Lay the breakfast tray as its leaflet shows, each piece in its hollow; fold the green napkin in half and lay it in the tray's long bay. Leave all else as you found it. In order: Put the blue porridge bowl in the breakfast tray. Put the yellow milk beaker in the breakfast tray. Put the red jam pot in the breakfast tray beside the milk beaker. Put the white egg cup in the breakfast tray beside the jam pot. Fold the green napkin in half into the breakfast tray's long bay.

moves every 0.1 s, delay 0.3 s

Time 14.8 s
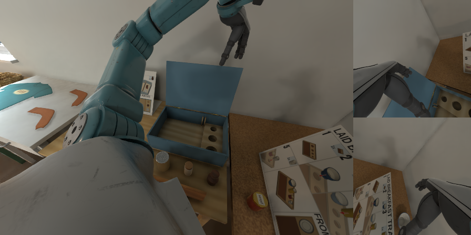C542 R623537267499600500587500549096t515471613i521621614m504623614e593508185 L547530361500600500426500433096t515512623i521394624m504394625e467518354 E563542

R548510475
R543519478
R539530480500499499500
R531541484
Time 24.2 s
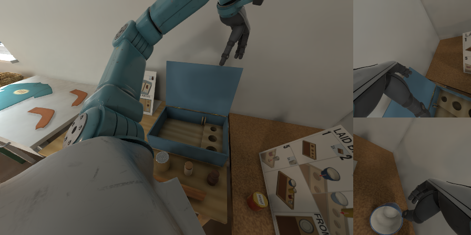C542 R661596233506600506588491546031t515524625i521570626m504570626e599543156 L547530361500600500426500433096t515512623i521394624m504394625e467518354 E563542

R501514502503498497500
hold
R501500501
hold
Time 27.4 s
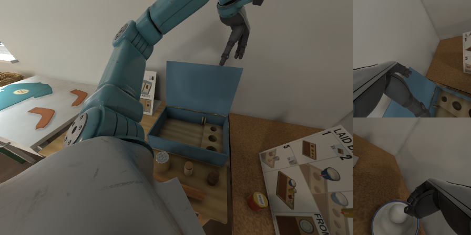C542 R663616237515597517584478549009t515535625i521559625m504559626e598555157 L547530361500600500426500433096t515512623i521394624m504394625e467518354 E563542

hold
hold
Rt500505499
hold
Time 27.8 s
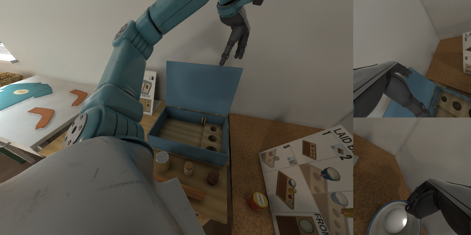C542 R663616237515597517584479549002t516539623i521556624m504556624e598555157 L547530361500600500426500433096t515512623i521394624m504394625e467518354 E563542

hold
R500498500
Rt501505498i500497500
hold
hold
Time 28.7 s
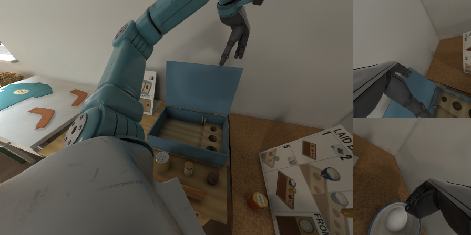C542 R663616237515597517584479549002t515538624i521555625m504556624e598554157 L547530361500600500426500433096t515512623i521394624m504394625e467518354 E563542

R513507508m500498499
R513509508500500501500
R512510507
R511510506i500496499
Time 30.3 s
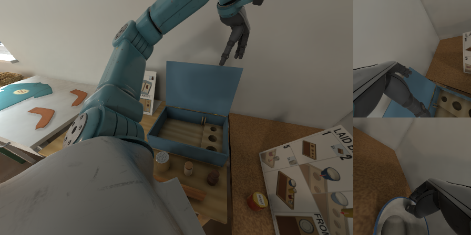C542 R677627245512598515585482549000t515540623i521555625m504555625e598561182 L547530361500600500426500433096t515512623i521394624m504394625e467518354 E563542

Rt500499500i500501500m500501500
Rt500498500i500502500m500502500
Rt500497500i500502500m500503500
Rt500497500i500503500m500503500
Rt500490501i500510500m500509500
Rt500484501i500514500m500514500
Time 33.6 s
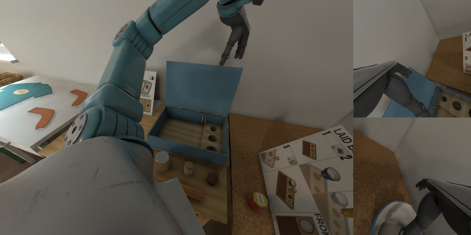C542 R677623245512598515585482549096t515470612i521623613m504624614e599559180 L547530361500600500426500433096t515512623i521394624m504394625e467518354 E563542

R498493500
R497494499499500501500
R497495497497500502500
R495496496497500502500
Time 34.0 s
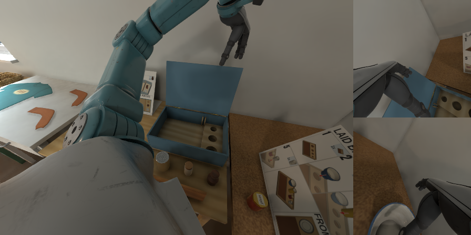C542 R677620245512598515585482549096t515470612i521623613m504624614e600557179 L547530361500600500426500433096t515512623i521394624m504394625e467518354 E563542

R493498496497500502500
R493500496497500503500
R493500495496500503500
R493500495496500503500
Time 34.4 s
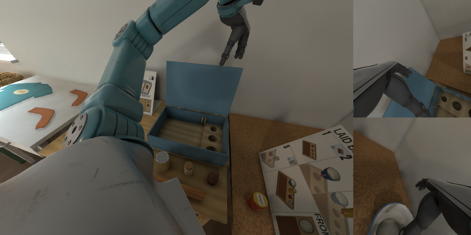C542 R676618244510599512586485549096t515470612i521623613m504624614e600555177 L547530361500600500426500433096t515512623i521394624m504394625e467518354 E563542

R493500495497500503500
R492501496497499503500
R493500496496500503500
R493500496496500503500
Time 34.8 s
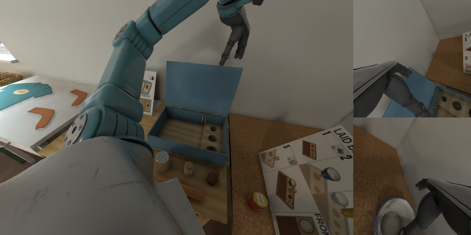C542 R673618241506600507586491550096t515470612i521623613m504624614e600553175 L547530361500600500426500433096t515512623i521394624m504394625e467518354 E563542

R493500496497500502500
R495500496498500502500
hold
hold
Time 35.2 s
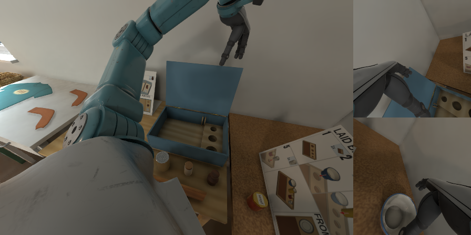C542 R670618240502600503586497550096t515470612i521623613m504624614e601552174 L547530361500600500426500433096t515512623i521394624m504394625e467518354 E563542

hold
hold
R500501500
hold
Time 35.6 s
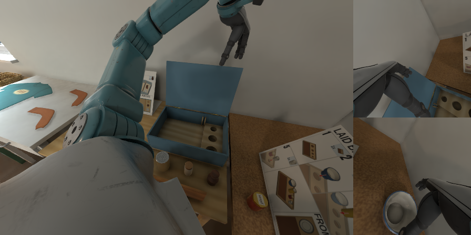C542 R668618239500600500586500550096t515470612i521623613m504624614e601551173 L547530361500600500426500433096t515512623i521394624m504394625e467518354 E563542

R500501500
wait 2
R500507501t500504503i500496503m500494504
R500513501
R500517501i500496504m500494504
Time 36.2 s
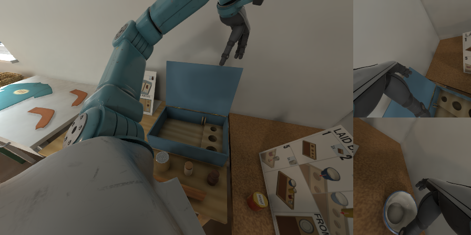C542 R668618239500600500586500550096t515470612i521623613m504624614e601551173 L547530361500600500426500433096t515512623i521394624m504394625e467518354 E563542

R500518500t500503501i500496503m500495503
R499517500t500502501i500495503m500495503
R500513500t500502501i500494504m500495503
R500508500t500503502i500495503m500496503
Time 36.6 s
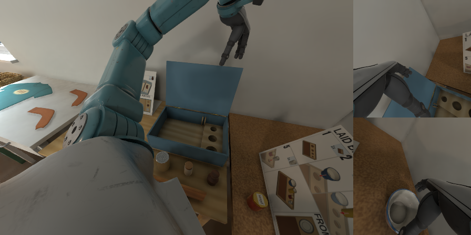C542 R668624239500600500586500550096t515473615i521619616m504618618e600554175 L547530361500600500426500433096t515512623i521394624m504394625e467518354 E563542

Rt500504503i500496503m500496503
Rt500504503i500495503m500495503
Rt500504502i500495503m500495503
Rt500504502i500495503m500494502
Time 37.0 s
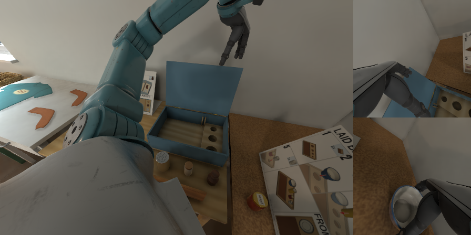C542 R668628239500600500586500550096t515476616i521614620m504613622e600557176 L547530361500600500426500433096t515512623i521394624m504394625e467518354 E563542

R500500500499500500500t500505502i500499500m500495501
Rt500501500m500495500
Rm500495500
Rm500495500
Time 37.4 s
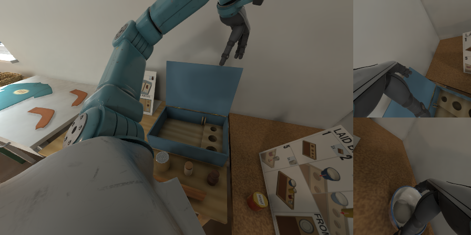C542 R668628239500600500586500550096t515480619i521610622m504606625e600557176 L547530361500600500426500433096t515512623i521394624m504394625e467518354 E563542

R500500500m500495500
Rm500495500
Rt500503501i500498500m500499500
Rt500511503i500493502m500497500
Rt500518505i499489503m500495500
Rt500518505i499489504m500492501
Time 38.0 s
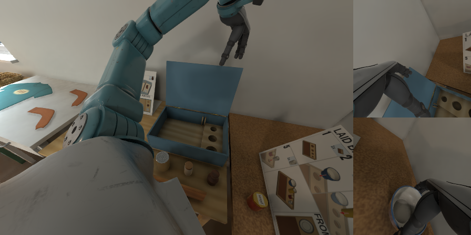C542 R668628239500600499586500550096t515480619i521610622m504599625e600557177 L547530361500600500426500433096t515512623i521394624m504394625e467518354 E563542

Rt499514504m500490501
Rt499513503i499488504
hold
Rm501490500
R500498500
R500495500
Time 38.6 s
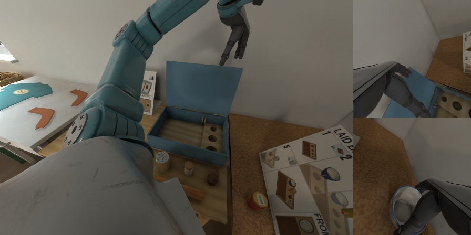C542 R668628239500600500586500550096t515486621i521609622m503601625e600557177 L547530361500600500426500433096t515512623i521394624m504394625e467518354 E563542

R500491500
R500490500
R500491500
R501491500
hold
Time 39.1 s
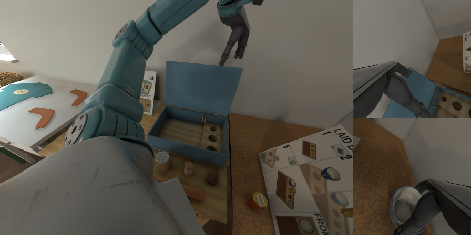C542 R668626239500600499586500550096t516486621i521608623m504601625e600556176 L547530361500600500426500433096t515512623i521394624m504394625e467518354 E563542

Rt498512502i499487503m501489500
hold
hold
B496498500
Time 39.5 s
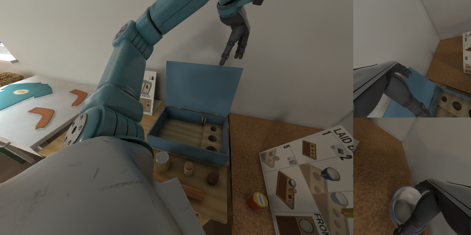C542 R668623239500600499586500550096t516486621i521608623m504601625e600554175 L547530361500600500426500433096t515512623i521394624m504394625e467518354 E563542

B485493501
B471487502
B460482503
B456480503
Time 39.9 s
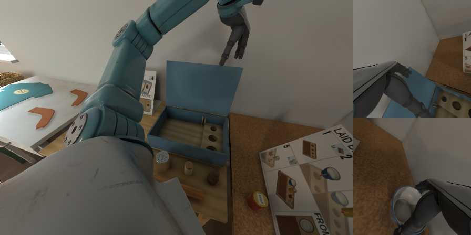C542 R668624239500600499586500550096t516486621i522607622m504601625e600554175 L547530361500600500426500433096t515512623i521394624m504394625e467518354 E563542

B459482502
R500500501 B469487502
B483493501
Rt497511502
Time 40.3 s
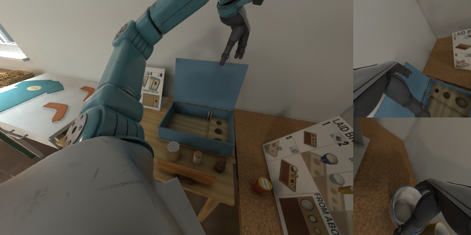C542 R668623239500600500586500550096t516486621i522607622m504601625e602554177 L547529361500600500426500433096t515512623i521394624m504394625e469518356 E563542

hold
hold
hold
hold
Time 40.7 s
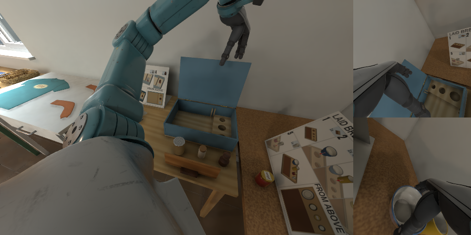C542 R668623239500600500586500550096t515486621i522607622m504601625e600554175 L547530361500600500426500433096t515512623i521394624m504394625e467518354 E563542

hold
hold
E492501
E472502
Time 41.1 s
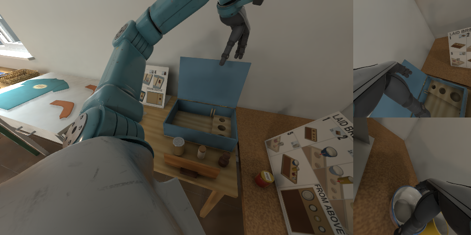C542 R668623239500600499586500550096t515486621i522607622m504601625e600554175 L547530361500600500426500433096t515512623i521394624m504394625e467518354 E563542

E442504
E410506
Rt498510502i499488504m502488501 E382508
E361509
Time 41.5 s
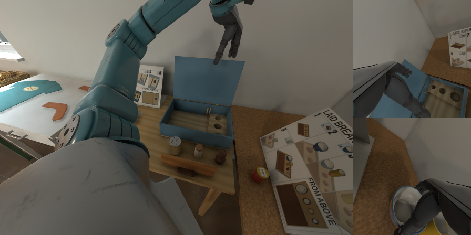C542 R667623250500600499583500556096t515486621i522607622m504601625e603554182 L539530364500600500431500428096t515512623i521394624m504394625e459518352 E559542

E348510
E346510
E353510
Rt499510502i498486503 E370508
